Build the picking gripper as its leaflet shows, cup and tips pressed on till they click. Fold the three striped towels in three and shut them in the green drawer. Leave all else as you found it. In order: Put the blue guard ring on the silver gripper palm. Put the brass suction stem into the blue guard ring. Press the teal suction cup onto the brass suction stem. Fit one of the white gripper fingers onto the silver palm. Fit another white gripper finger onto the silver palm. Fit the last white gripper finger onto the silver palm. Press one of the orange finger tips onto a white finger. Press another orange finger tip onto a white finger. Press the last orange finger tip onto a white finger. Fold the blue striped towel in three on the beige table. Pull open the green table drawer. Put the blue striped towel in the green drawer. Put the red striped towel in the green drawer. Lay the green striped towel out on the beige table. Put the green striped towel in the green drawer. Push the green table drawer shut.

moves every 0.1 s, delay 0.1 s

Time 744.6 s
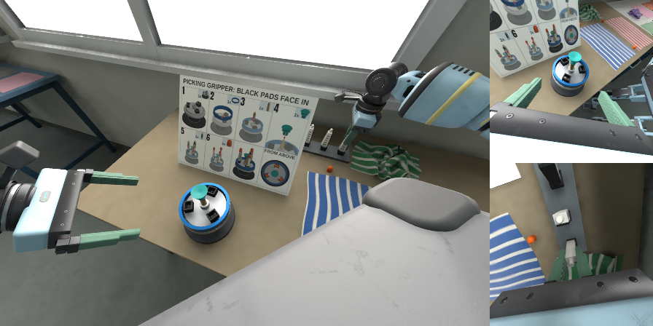C550 R591602366500600500536500593017e630545300 L447575290571562533542500409109e366542207 E475550

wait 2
R500496500
R500491499
R500484499
R499479499
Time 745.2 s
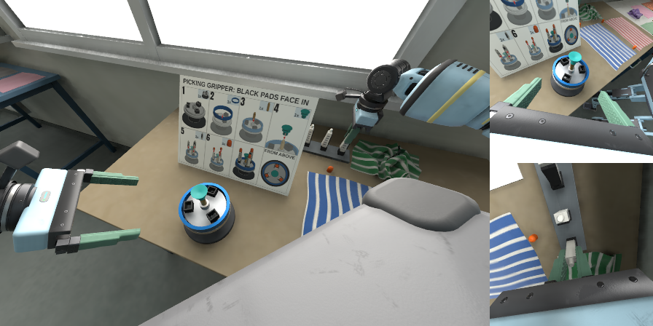C550 R591600366500600500536500593017e630545299 L447575290571562533542500409109e366542207 E475550

R497474497500501500500
R494473492500503500500
R488474481500508500500
R482477472500513500500
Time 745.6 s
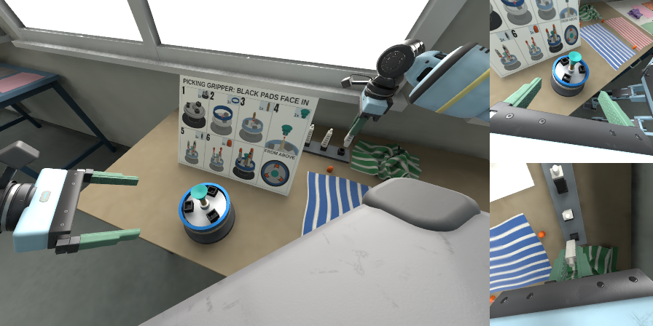C550 R589588363500600500540500592017e631543299 L447575290571562533542500409109e366542207 E475550

R477480467500515500500
R475483467500516501500
R472486469499516501500
R469489472499516501500
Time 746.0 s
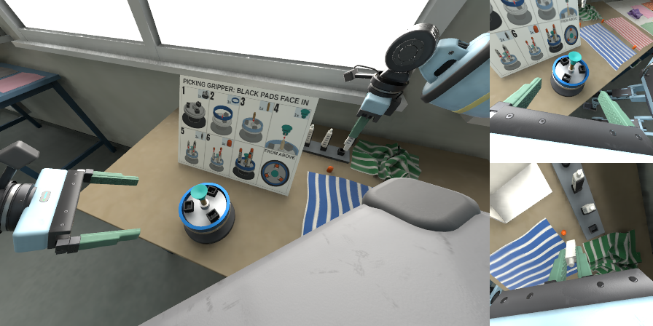C549 R579580349500600501560499580017e633541296 L447575290571562533542500409109e366542207 E475550

R466491474499515500500
R464492476499515500500
R464493477500516501500e487500518
R464493477500516501500e485498519
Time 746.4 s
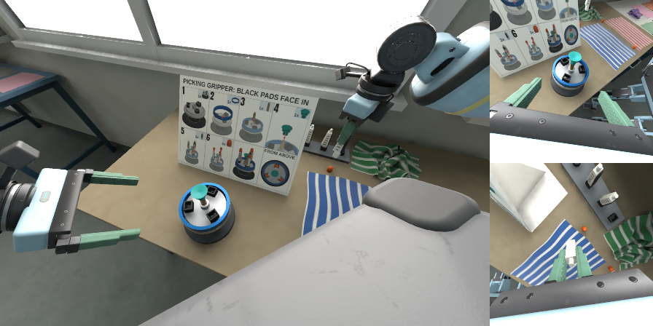C550 R564576337501600500577499564017e630542300 L447575290571562533542500409109e366542207 E475550

R464493477499516501500
R463493477499515501500
R462494478500515500500
R461495480500516500500
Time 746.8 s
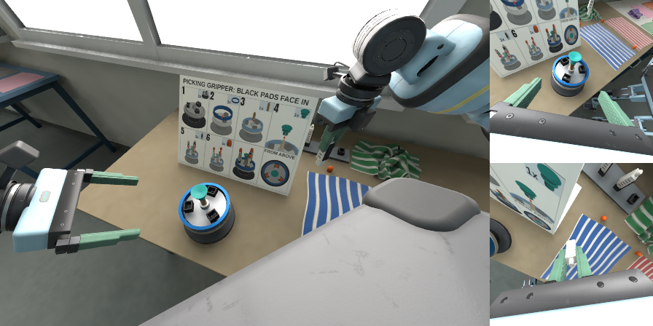C550 R548573327500600501590500544017e622542310 L447575290571562533542500409109e366542207 E475550

R459497482499516501500
R457499483499516501500e463490525
R456499485500516500500e460486524
R456499486500515500500e456488522
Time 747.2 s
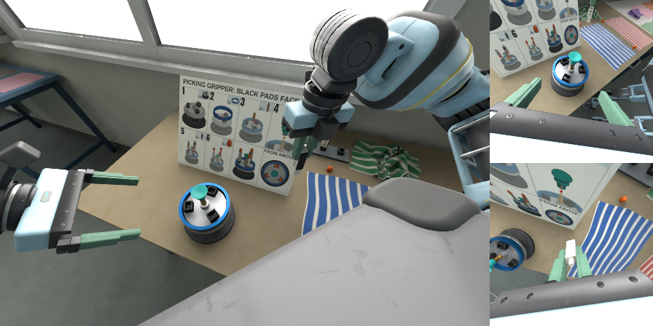C550 R530572319500600500598499521017e606541322 L447575290571562533542500409109e366542207 E475550

R455500486500515501500e455486518
R455500486500515501500e456482514
R455500486500516501500e455486512
R456501487500515501500e454491509
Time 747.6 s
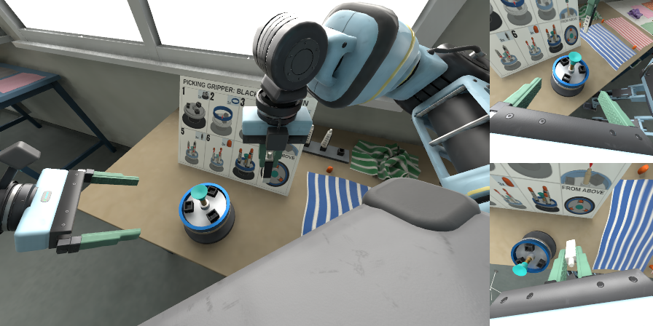C549 R510572312501600500600499497017e586534330 L447575290571562533542500409109e366542207 E475550

R455502491500514501500
R456503496500513501500
R460505500500510500500
R464505503500508500500
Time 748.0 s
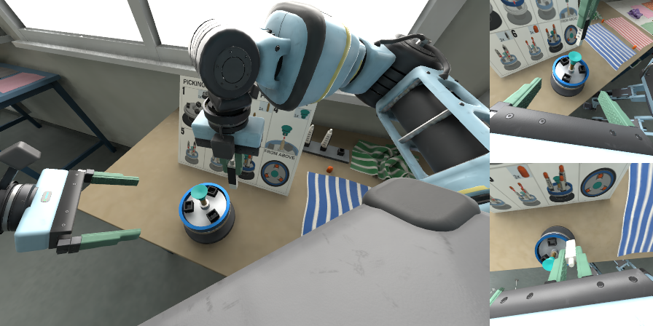C550 R491573309500600500597500477017e565531333 L447575290571562533542500409109e366542207 E475550

R470504504500506501500
R477504504500505501500
R484503503
R490502502500502500500
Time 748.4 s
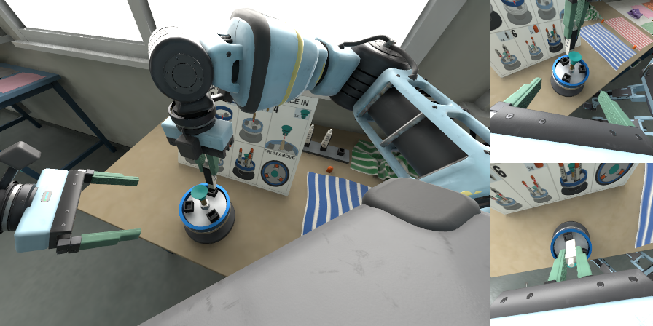C550 R479575310500600500595500468017e553531332 L447575290571562533542500409109e366542207 E475550

R495500501
hold
hold
hold
R500502500
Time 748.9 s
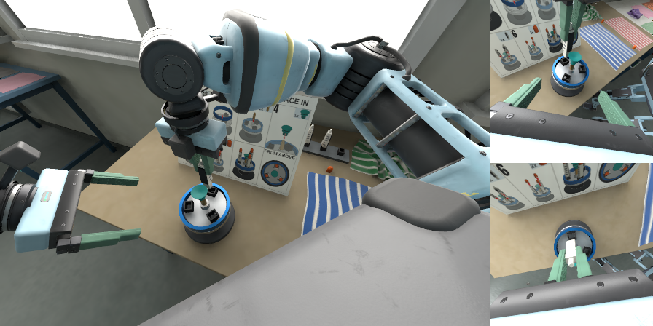C550 R477575311500600500594500467017e550532332 L447575290571562533542500409109e366542207 E475550

R500504501501500500500
R501507501
R501508501502500500500
R500509501
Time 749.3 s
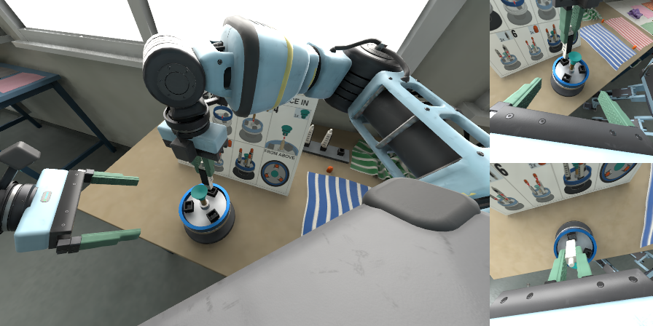C550 R477577311500600501594500467017e550532332 L447575290571562533542500409109e366542207 E475550

R500509501501500500500
R500507501501500500500
R501505501
hold
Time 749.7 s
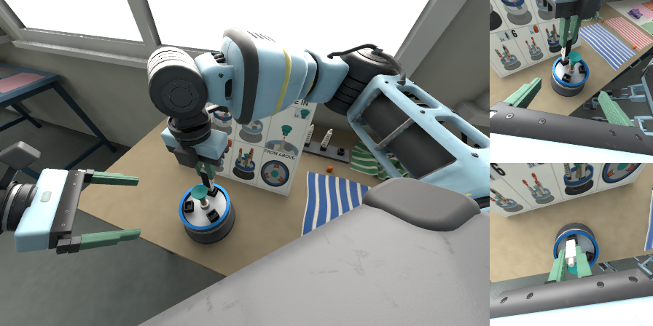C550 R477581311500600503594501467017e550534332 L447575290571562533542500409109e366542207 E475550

hold
hold
R501501500
R502503501
hold
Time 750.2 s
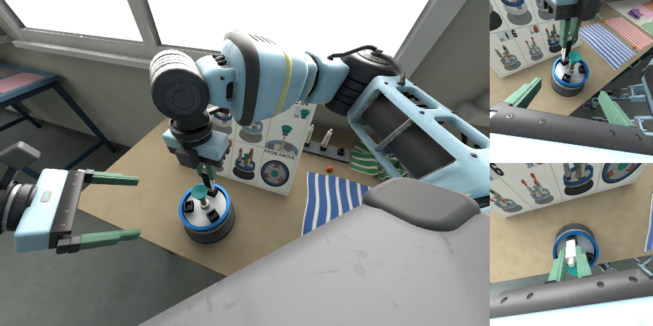C550 R477582311500600503594501467017e551535332 L447575290571562533542500409109e366542207 E475550

R500501500
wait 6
R500501500
R500502500
R500503501
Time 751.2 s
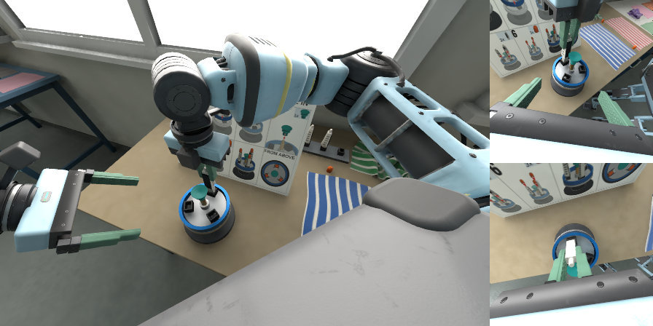C549 R477582311500600503594501467017e551535333 L447575290571562533542500409109e366542207 E475550

R500503501
R500502501
R500501501501500500500
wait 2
R500502501
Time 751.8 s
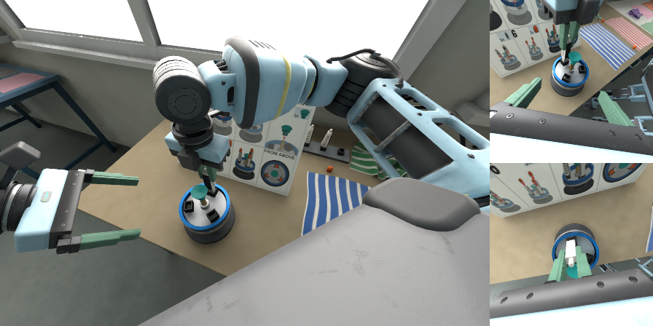C549 R477583311500600503594501467017e551536333 L447575290571562533542500409109e366542207 E475550

R500503501
R500505501
R500506501
R500506501
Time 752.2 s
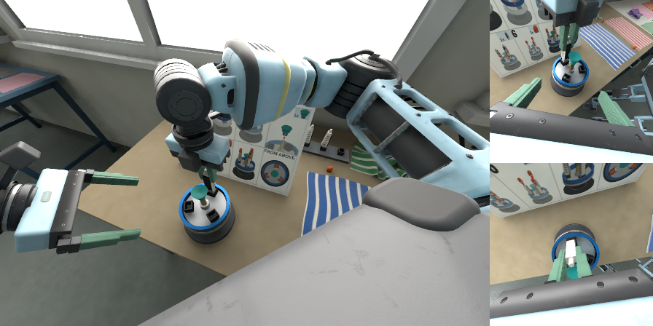C549 R477584311500600503594501467017e551536333 L447575290571562533542500409109e366542207 E475550

R500506501
R500505501e500498500
R500504501
hold
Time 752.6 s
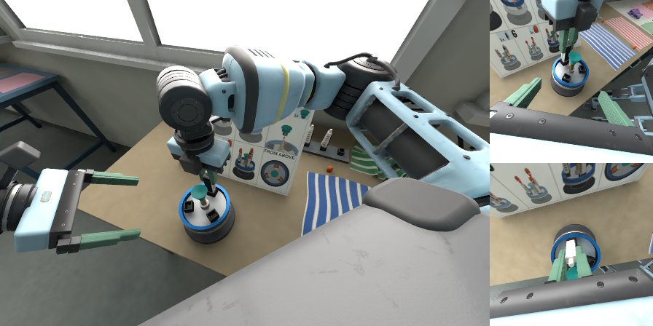C549 R477586311500600503594501467017e551536333 L447575290571562533542500409109e366542207 E475550

hold
hold
R500503501
R500501501
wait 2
R500501500501500500517
hold
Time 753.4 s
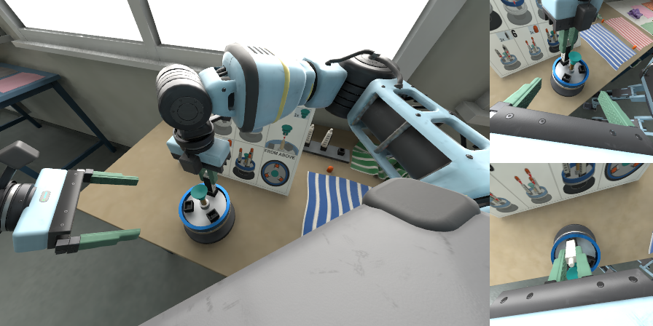C549 R477586311500600503594501467017e551536333 L447575290571562533542500409109e366542207 E475550

hold
R500500500
hold
hold
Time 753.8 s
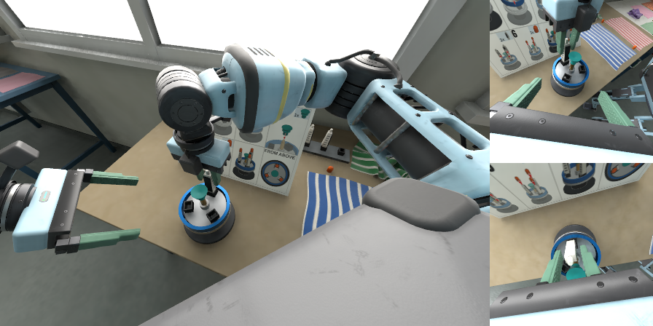C550 R478586311500600503594501467034e551536333 L447575290571562533542500409109e366542207 E475550

hold
hold
R500495500
R500489500
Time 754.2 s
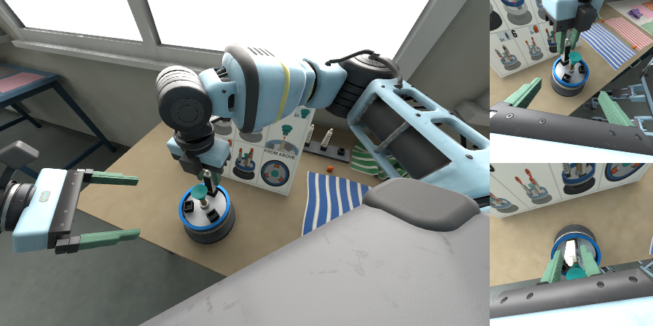C550 R478586311500600504594501467034e551536332 L447575290571562533542500409109e366542207 E475550

R500481500
R502474500
R509473501500497500500
R518477503500494500500
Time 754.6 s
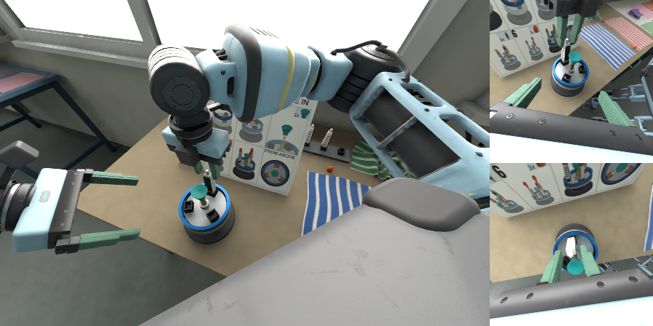C550 R478578311500600504594501467034e551532332 L447575290571562533542500409109e366542207 E475550

R530487506499490500500
R539496508499486500500
R542501508499485499500
R543501508499485499500e545504497
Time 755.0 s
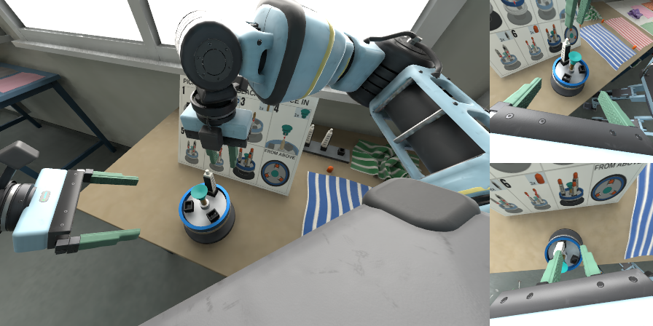C550 R490572314499600503598501481034e564531333 L447575290571562533542500409109e366542207 E475550

R543501508499486499500e547504494
R544501507500486499500e545505491
R544501508500485499500
R543501508499485499500
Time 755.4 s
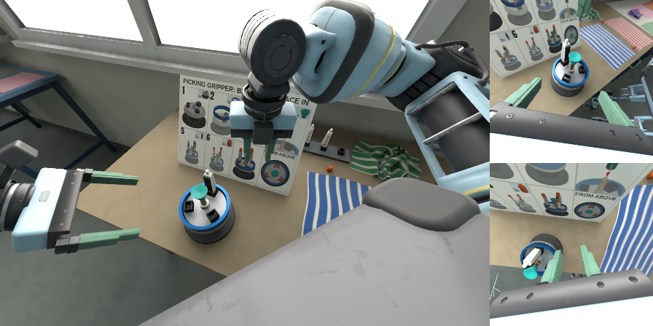C549 R509572317499600502600501504034e584533330 L447575290571562533542500409109e366542207 E475550

R543500508499485500500
R543501508499485499500
R543502509499485499500
R541501510499485499500
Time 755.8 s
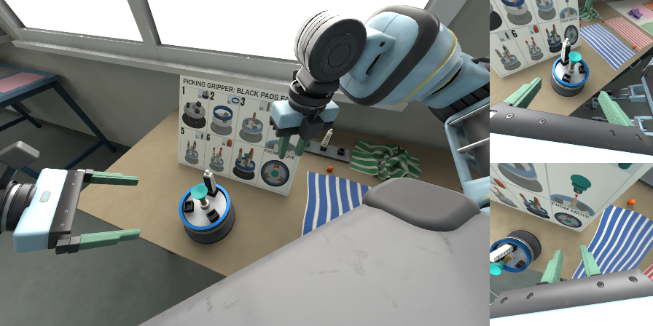C550 R529573321499600501596500527034e604537323 L447575290571562533542500409109e366542207 E475550

R538502513500485499500
R533503516500486500500
R529504520500486500500
R527505522500485499500
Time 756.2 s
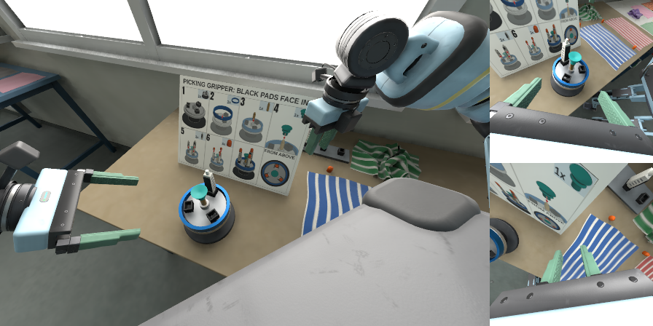C549 R545574327499600500588501548034e618539312 L447575290571562533542500409109e366542207 E475550

R526506523500485499500
R525505524501485499500
R524505524501485500500
R524505523500485500500
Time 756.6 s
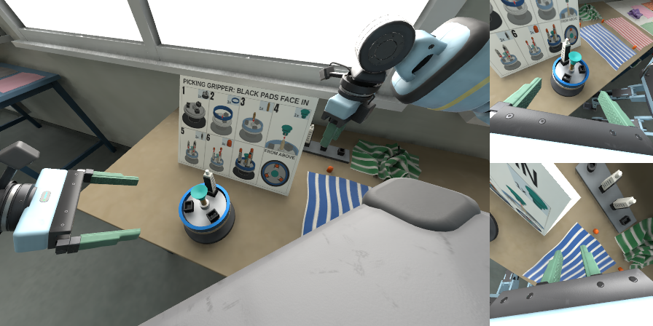C550 R557576338500600500575500567034e625541306 L447575290571562533542500409109e366542207 E475550

R524506524500485499500
R523507525501485499500
R522509527501486500500
R519511529500487500500
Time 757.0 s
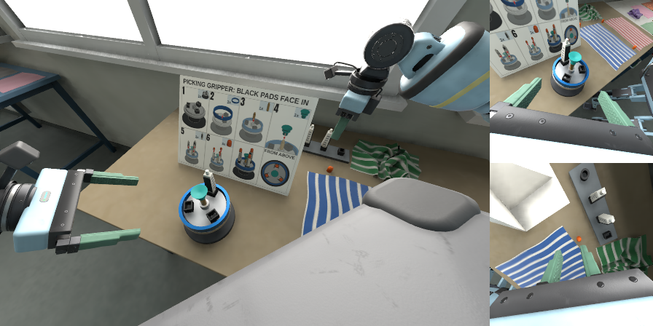C550 R567579348500600500557500582034e627541304 L447575290571562533542500409109e366542207 E475550

R515515532500489500500e495500507
R512518534501491500500
R509516531501494499500
R506515525501495499500
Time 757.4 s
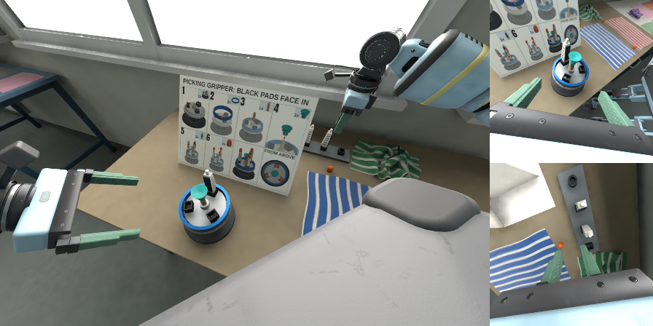C550 R574585362499600500542501591034e625542306 L447575290571562533542500409109e366542207 E475550

R504511518501496500500
R502507512500497500500
R501503506
hold
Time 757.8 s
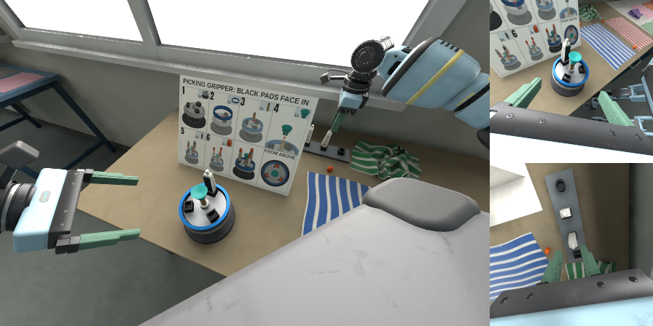C550 R576590371500600500537501593034e622543309 L447575290571562533542500409109e366542207 E475550

hold
hold
R500502500
R499505501
